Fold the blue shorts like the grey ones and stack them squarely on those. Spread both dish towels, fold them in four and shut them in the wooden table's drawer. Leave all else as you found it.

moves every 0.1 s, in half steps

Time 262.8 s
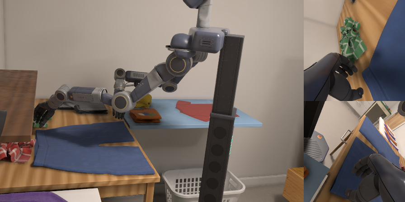C516 R468658712491600497526500403040t515520624i521574625m504574625r488575622l472577609e536613750 L374658653455587479543500410040t515480624i521426625m504426625r488425622l472423609e480609615

hold
hold
R500500500
R501504502 L504504501
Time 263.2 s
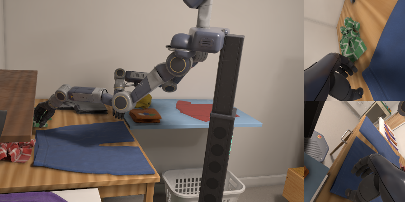C516 R468658712491600497526500403040t515520624i521574625m504574625r488575622l472577609e536613750 L374658653455587479543500410040t515480624i521426625m504426625r488425622l472423609e480609615

R502514501 L505514503502500501500
R502520501498500499500 L507520502505500503500
R502522501 L507520502505500503500
R501522502 L505520503505500503500
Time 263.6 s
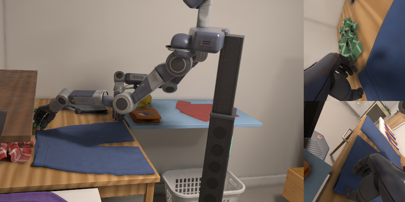C516 R468663713492600496526498403040t515520624i521574625m504574625r488575622l472577609e536613749 L375662654453587481543504410040t515480624i521426625m504426625r488425622l472423609e481610615

R500522500498500501500 L507520502505500503500
R502518499 L507518502
R502512499 L504512501502500501500
R502510499 L502506499
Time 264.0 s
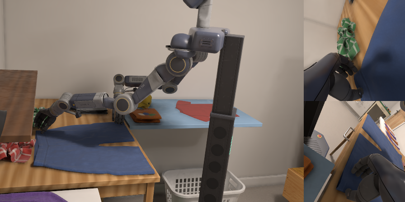C516 R467666713492600495526498403040t515520624i521574625m504574625r488575622l472577609e536614748 L376666654452586483543506410040t515480624i521426625m504426625r488425622l472423609e482611615

R502508499 L502506499
R502506499 L502506499
R502506499 L502506499
R502506499 L504504499
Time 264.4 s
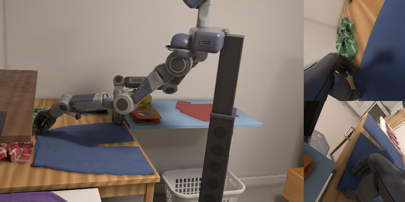C516 R467668713492600495526498403040t515520624i521574625m504574625r488575622l472577609e536615748 L375668654452586483543506410040t515481624i521426625m504426625r488425622l472423609e482610615

hold
L504500499
hold
Lt501501500
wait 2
Rt501499501 L504500499
Ri500500501 Lt502501501
hold
Rt501499500
Ri500501500
Rt500505500i500494500m500496500r500496500l500496500 Lt501496500i500504500m500504500r500504500l500503500
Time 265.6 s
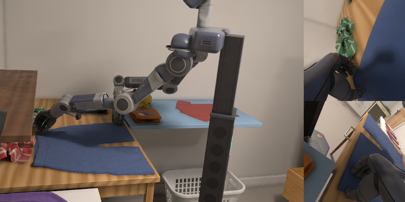C516 R467668713492600495526498403040t515519625i521574626m504574625r488575622l472577609e536615748 L376668654452586483543506410039t514480625i521426625m504426625r488425622l472423609e482611615

R503504497t500506500i500493500m500495500r500495500l500495500 L503502497t501494500m500505500r500505500l500504500
R503504495m500495500r500495500l500495500 L505504495i500504500m500505500r500505500l500504500
R503504495t500506500i500491499m500495500r500495500l500495500 Lt501494500i500504500m500505500r500505500l500504500
Rt500506500i500492499m500495500r500495500l500495500 L503504497t501494500i500504500m500505500r500505500l500505500
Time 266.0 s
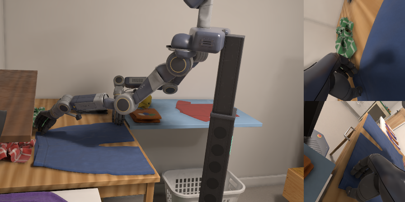C516 R468668712492600495526497403029t515525625i521568626m504568625r488569622l472571609e536615748 L376668653452586483543506410030t514476625i521430625m504432625r488431622l472428609e482611615

R501504498t500506499i500492499m500495500r500495500l500495500 L501504496t501494500i500505500m500505500r500505500l500505500
R501504498t500506500i500493500m500495500r500495500l500495500 L503502495t502493500i500505500m500505500r500505500l500505500
R503504495t500505500i500494500m500495500r500495500l500495500 L503502495t502493499i500505500m500505500r500505500l500506500
Rt500505500i500493500m500495500r500495500l500495500 L503504495t502493499i500506500m500505500r500505500l500506500
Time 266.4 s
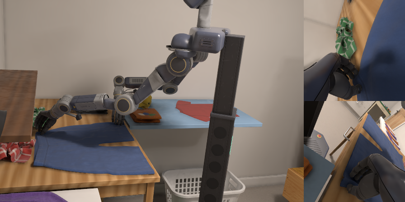C516 R468668711492600495526497403016t515531625i521562626m504562625r488563622l472564609e536615747 L376668653452586483543506410020t514471625i521434626m504438625r488437622l472434609e482611615

R503506497t500506500i500499499m500495500r500495500l500495500 L503504495t501493500i500506500m500505500r500505500l500506500
R503506497t500506500m500495500r500494500l500495500 L502504493t501494500i500507500m500505500r500505500l501506500
Rt500506499m500495499r500494500l500494500 L502504493t501494500i500507500m500506500r500505500l501506500
R503504497t500507499m500494500r500494500l500494500 L504504493t501492499i500508499m500506500r500505500l500506500
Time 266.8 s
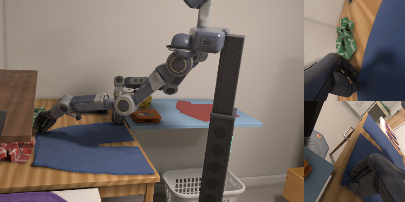C516 R468668711492600495526498403008t514536625i521561625m504557626r488556622l472558609e537615747 L376668652452586484543507410009t514466625i521439627m504444626r488444622l473442610e483612614

R502504493t501507499m500494500r500494500l501494500 Li500509499m500506499r500505500l500506500
R502504493r500494500l501494500 L504506493t501492499i501506499m500506499r500506500l500506500
Rt501503499m500493499r500494499l500495500 Lt501497499i500504498m500506499r500506500l500505500
Rt501505499m500498499r500500499l500500499 L503506495t501490497i500509497m500503498
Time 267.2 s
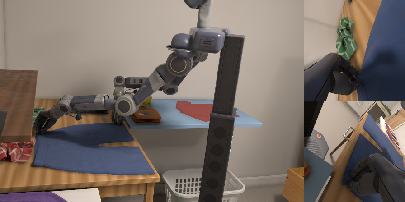C516 R468668710491600495526498403005t514537625i521561625m504552626r487549622l472550610e537615747 L377668652452586484543507410003t514464626i521442627m504448626r487450622l472449610e483612614

Rt502518494i500493498m500495497l500502500 Lt503477491i499516494m500506496
Rt504530487i500487495m501493495r500502500 Lt504465484i499521492m501509495
R502504499499500498500t505536481i499484493m501489494 Lt505463482i498522491m501511495
Rt505534482i499486494 Lm501511494
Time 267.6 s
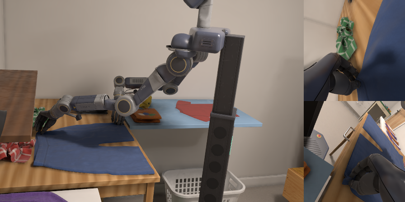C516 R468668710492600495526497403000t515542624i521557624m504553626r487551621l472552610e536615747 L377668652452586484543507410001t514462625i522445626m504448626r488453622l472451610e483612614

hold
Lt505463482i497522490m502512494
hold
hold
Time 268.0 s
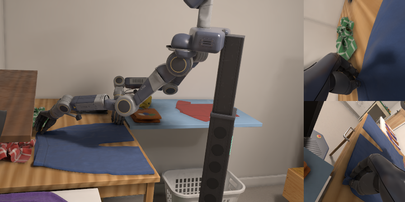C516 R468668710492600495526497403000t514542624i520557624m503553626r487551622l472552610e536615747 L377668652452586484543507410000t515462625i522445627m504448626r488453622l472451610e483612614

hold
R503482497501500502500e502494508 L503496495498500501500i498523490
R505460495e506492513 L505486495497500503500
R504448493499500504500 L505478495497500505500
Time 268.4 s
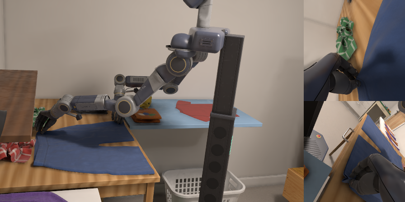C516 R468664710491599495526498403000t514543624i520558624m503554626r487551622l472552610e537615748 L377667651451586483543506410000t515461625i521444627m504448626r488453622l472451610e484613613

R508448490497500505500 L507472494498500507500
R509448487497500505500 L508472492498500507500t505463481
R508450483499500504500 L508474490497500505500
R507450481499500504500 L506476490499500504500
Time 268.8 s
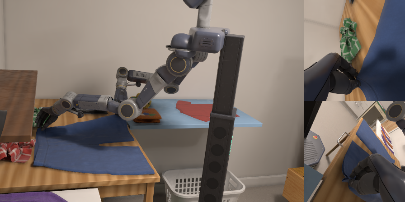C516 R469654707487599494526497403000t515543624i520558624m503554626r487550622l472552610e539614749 L378662650448583481542506410000t514461625i520444627m504448626r488453622l472451610e487616612

R509452479499500504500 L507476488497500505500
R510452477499500504500 L508478485497498505500
R511452472499500504500 L508476483499498504500
R513454470e491492506 L510478483499500504500
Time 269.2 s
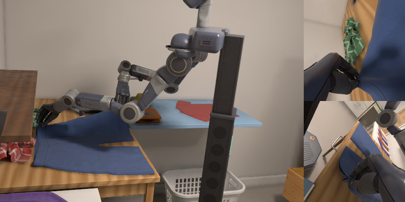C516 R471642702484598493526498403000t515543624i520558624m503554626r487550622l472552610e538614750 L379656647445581480543506410000t514461625i520444627m504448626r488453622l472451610e490619610

R513460470499500502500e491492506 L508480483497500505500
R509476479 L505488488
hold
R502498499 L502498499
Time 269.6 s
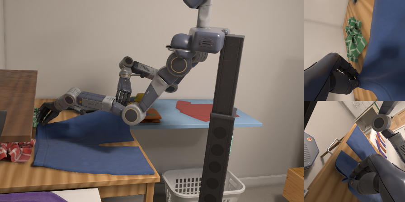C516 R472637697483598493526498403000t515543624i520558624m503554626r487550622l472552610e537613750 L380654644443580479542506410000t514461625i520444627m504448626r488453622l472451610e492620609

hold
hold
R507486488499500502500 L504492493499500502500
R511470470499500504500 L508484483
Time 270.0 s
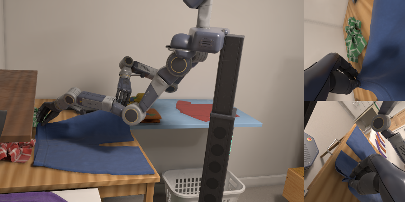C516 R473636697482598492526497404000t515543624i520558624m503554626r487550622l472552610e537613750 L380653644443579479542506410000t514461625i520444627m504448626r488453622l472451610e492620609

R514462459 L510480477499500504500
R517460456499500502500 L512480474499500504500
R517462456499500504500 L512482474499500502500
R517464454 L512482474499500502500
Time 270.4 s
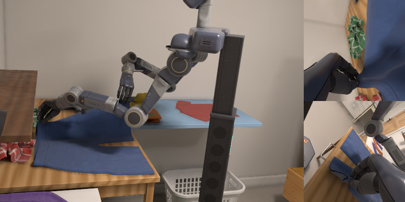C516 R475627687480598492526498404000t515543624i520558624m503554626r487550622l472552610e534612749 L382649639441578478542506410000t514461625i520444627m504448626r488453622l472451610e495622607

R518466452499502502500 L513484472497500503500
R519470449 L513484470497498503500
R519472447499500502500 L513486470499498502500
R518472445499500504500 L512488468499500502500
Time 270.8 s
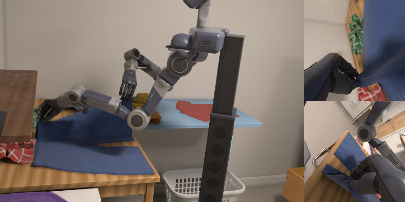C516 R479621676478597492526497403000t515543624i520558624m503554626r487550622l472552610e529611747 L385646632439576476543506410000t514461625i520444627m504448626r488453622l472451610e498624605

R520476445e472488489 L512486468499500502500
R522478442499500502500 L512488468501500502500
R522480442 L512490468501500502500
R521482440 L513490465499500502500
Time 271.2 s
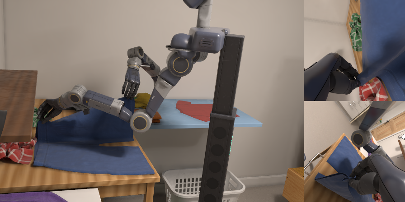C516 R483616663476597491526498403000t515543624i520558624m503554626r487550622l472552610e522609743 L387643625438575476542506410000t514461625i520444627m504448626r488453622l472451610e501625603

R521486440 L513490465
R521488440499500502500 L513492463
R521490440 L511492466
R523492440 L511496466
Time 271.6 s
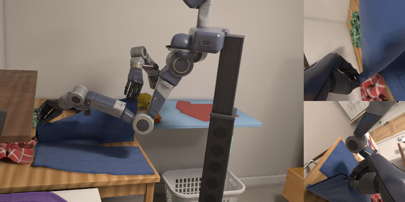C516 R487613650476597491526498403000t515543624i520558624m503554626r487550622l472552610e515607736 L389642617438575476542506410000t514461625i520444627m504448626r488453622l472451610e503627601

R518496458 L510496477
hold
hold
hold
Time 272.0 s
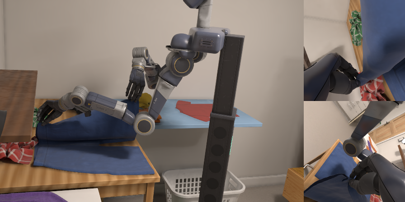C516 R489613644476597491526498403000t515543624i520558624m503554626r487550622l472552610e512606733 L391641614438575476542506410000t514461625i520444627m504448626r488453622l472451610e504627600

hold
hold
hold
R504498501
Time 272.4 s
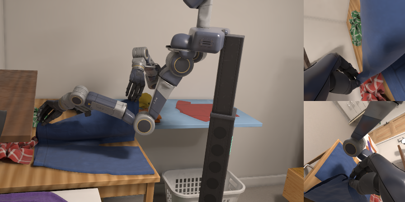C516 R489613644476597491526497403000t515543624i520558624m503554626r487550622l472552610e512606733 L391641614438575476542506409000t514461625i520444627m504448626r488453622l472451610e504627600

hold
L501498502
hold
hold
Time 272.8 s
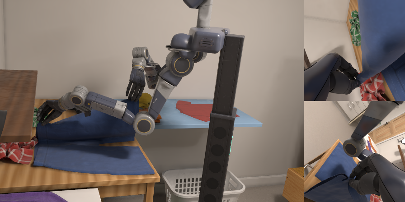C516 R489613645476597491526497403000t515543624i520558624m503554626r487550622l472552610e512606733 L390641614438575476542506409000t514461625i520444627m504448626r488453622l472451610e504627600

hold
R503498503 L502498501
R502498506 L501498504 B499501500
R502498506 L500498506 B498503500
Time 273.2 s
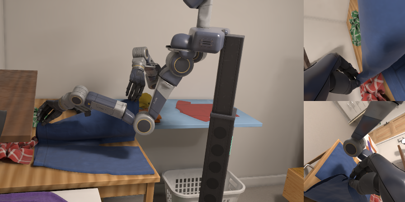C516 R489613645476597491526497403000t515543624i520558624m503554626r487550622l472552610e513606733 L390641614438575476542506410000t514461625i520444627m504448626r488453622l472451610e504627600

R502498508 L500498508 B497504500
R500498508 L500498508 B497504500
R499500511 L499498511 B497504500
R497500513 L495498514 B496505500
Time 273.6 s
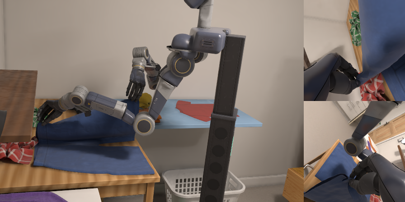C516 R489613645476597491526497403000t515543624i520558624m503554626r487550622l472552610e514606732 L390641614438575476542506410000t514461625i520444627m504448626r488453622l472451610e504626598

R496498518 L494498516 B495506500
R496498518 L496496516 B494507500
R496498518e506496515 L496498518 B494508500
R497500519 L495498520 B494509500
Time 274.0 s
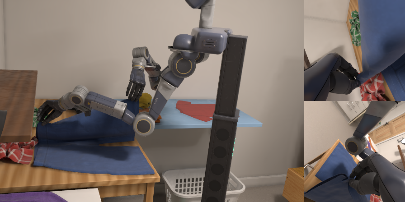C516 R489613645476597491526497403000t515543624i520558624m503554626r487550622l472552610e517606731 L390641615438575476542506410000t514461625i520444627m504448626r488453622l472451610e504626596

R494500522 L493498521 B493509500
R494498522 L492498523 B493509500
R494498524 L494498524 B492510500
R494498524 L494498524 B492511500
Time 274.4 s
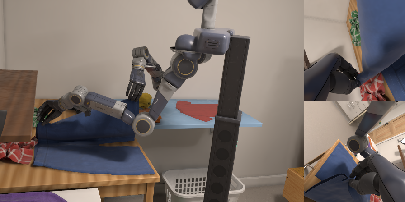C516 R489613645476597491526497403000t515543624i520558624m503554626r487550622l472552610e521607729 L390641615438575476542506410000t514461625i520444627m504448626r488453622l472451610e504625592

R492498525 L493498527501500502500 B491511500
R493498527 L491498527 B491511500
R491500529 L491498527 B491512500
R491498529 L491498529 B491513500
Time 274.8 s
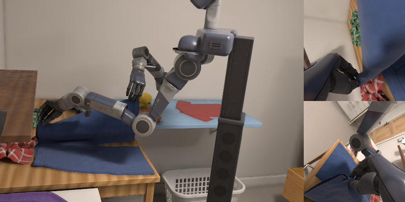C516 R489613645476597491526497403000t515543624i520558624m503554626r487550622l472552610e526607726 L390641615437574476542507410000t514461625i520444627m504448626r488453622l472451610e504624588

R491498529 L489498530 B490513500
R491498529 L489498530 B490513500
R492498531 L491498529 B490513501
R492498531 L492498531 B490513501
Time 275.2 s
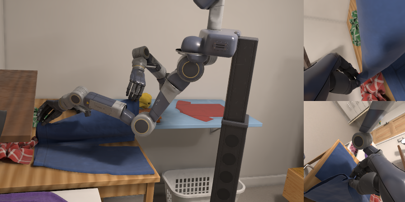C516 R489613645475596491526497403000t515543624i520558624m503554626r487550622l472552610e531607721 L390641614437574476542506410000t514461625i520444627m504448626r488453622l472451610e504622583

R490500532 L490498532 B490513500
R490500532 L490498532 B490513500
R490498532 L490498532 B490513500
R492498531 L490498532 B490513500
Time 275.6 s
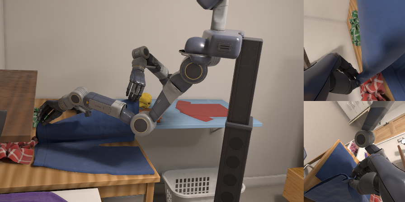C516 R489613645476597491526497403000t515543624i520558624m503554626r487550622l472552610e536607717 L390641615437574476542507410000t514461625i520444627m504448626r488453622l472451610e503619579

R492498531 L491498529 B490513500
R491498529e504490515 L491498529 B490513500
R491498529 L491498529 B490513500
R491498529 L491498527 B491513500
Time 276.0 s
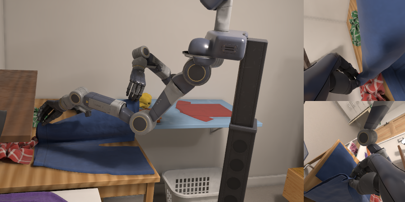C516 R489613645475596491526497403000t515543624i520558624m503554626r487550622l472552610e541606713 L391642615438574476542506410000t514461625i520444627m504448626r488453622l472451610e503617575

R491498527 L491496527 B491512500
R490500525 L491498527 B491512500
R493500527 L493498527 B491511500
R494498524 L494498524 B492511500
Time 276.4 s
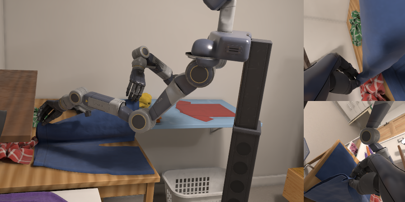C516 R489613645476597491526497403000t515543624i520558624m503554626r487550622l472552610e544606708 L390641615437574476542506410000t514461625i520444627m504448626r488453622l472451610e502614572

R494498522 L494498522 B492510500
R494498522 L494498522 B492510500
R493498521 L493498521 B493509500
R495498520 L495498520 B494509500
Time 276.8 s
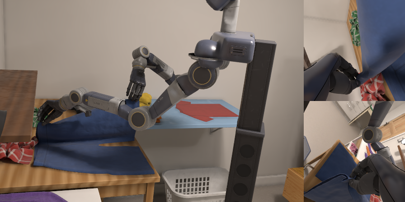C516 R489613645475596491526497403000t515543624i520558624m503554626r487550622l472552610e547605704 L391642615437574476542506410000t514461625i520444627m504448626r488453622l472451610e502611570

R496498518 L495498518 B494508500
R496498516 L495498514 B494507500
R498498515 L497498513 B495506500
R497498513 L497496513 B496506500
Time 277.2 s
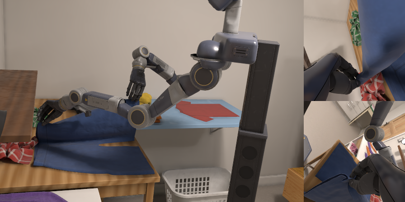C516 R490613645476597491526497403000t515543624i520558624m503554626r487550622l472552610e549604702 L391641615437574476542507410000t514461625i520444627m504448626r488453622l472451610e502608569

R497498511 L499498511 B496505500
R498498509 L498498509 B497504500
R502498506 L500500506 B498503500
R501498504 L501498504 B498503500
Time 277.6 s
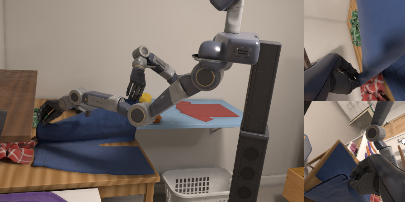C516 R489613645475596491526497403000t515543624i520558624m503554626r487550622l472552610e550604700 L391641615437574476542507410000t514461625i520444627m504448626r488453622l472451610e501606568

R501500504 L501498502
hold
hold
hold
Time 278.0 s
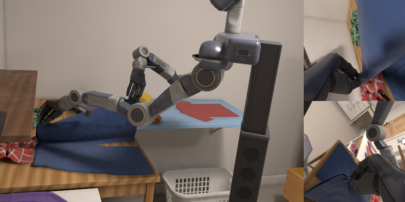C516 R490613645475596491526497403000t515543624i520558624m503554626r487550622l472552610e550604699 L391641614437574476542506410000t514461625i520444627m504448626r488453622l472451610e501606568

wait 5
R502498499
hold
hold
hold
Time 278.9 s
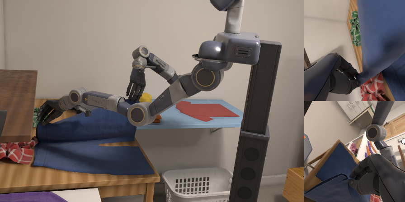C516 R489613645475596491526497403000t515543624i520558624m503554626r487550622l472552610e550604699 L391641615437574476542506410000t514461625i520444627m504448626r488453622l472451610e501606568

hold
hold
R510508475502500501500 L507502486502500501500
R518518452506500500500 L509506473506500500500
R520524443506500500500 L510510466508500500500
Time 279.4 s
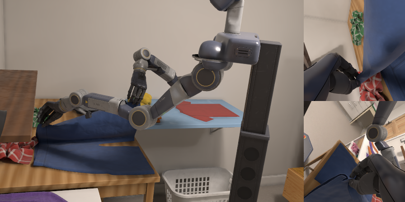C516 R492616639475597493526500403000t515543624i520558624m503554626r487550622l472552610e550605698 L392642611437575478542509410000t514461625i520444627m504448626r488453622l472451610e503608566

R519524441506500500500 L510508466509500502500
R518526443506500500500 L510510468509500502500
R519526447504500501500 L509510471509500502500
R519526447504500501500 L509510471509500502500
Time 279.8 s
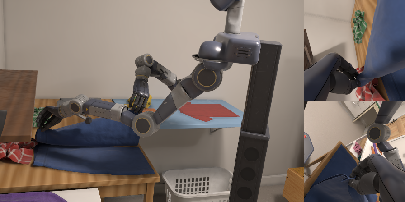C516 R495622627475597498526504403000t515543624i520558624m503553626r487550622l472552610e549609693 L393645605436575484542516411000t514461625i520444627m504448627r488453622l472451610e506613561

R519526447506500500500 L509510471509502502500
R517526448506500500500 L509510471508502500500
R517526450504500501500e490504484 L509510473509500502500
R518524452504500501500 L509510473509500502500
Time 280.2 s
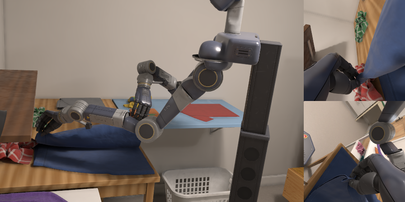C516 R498628615475597502526509404000t515543624i520558624m503553626r487550622l472552610e547611689 L395648599436576489541522412000t514461625i520444627m504448627r488453622l472451610e510617557

R519524454504500501500 L509510473509500502500
R517524454506500500500 L508508475509500502500
R517522454506500500500 L508510475508500500500
R515522457504500501500 L508508477508502500500
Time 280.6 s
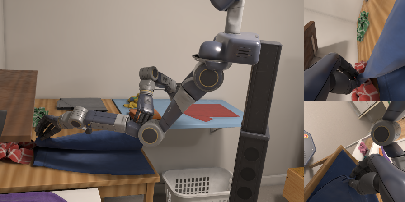C516 R502633605475597507526513404000t515543624i520558624m503553626r487550622l472552610e543611684 L396650593435576495541528413000t514461625i520444627m504447627r488453622l472451610e512619553

R516522458504500501500 L508508477509502502500
R515522463506500500500 L507508479509500502500
R515522463506500500500 L507506479509500502500
R513522465504500501500 L507508479509500502500
